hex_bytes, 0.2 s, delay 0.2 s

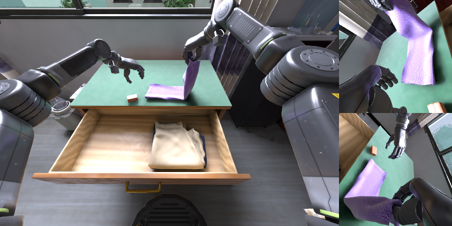R 111 270 564, 7 97 24, -96 0 28, 1, tips 17 43 122, 19 61 126, 5 58 125, -13 52 122, -27 55 109. L -191 365 565, -2 98 22, -84 10 -54, 54, tips 15 -12 124, 21 -82 125, 4 -82 125, -13 -82 121, -27 -84 109. Base. Head 0 39. Camera 631, 0 76 65, 100 0 0

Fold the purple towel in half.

7D9733810800800800FFF8008008008008008008008008008008008008008008008097FA7F78008008006F88008008008008008008008008008008008008008008008028BA7FF800800
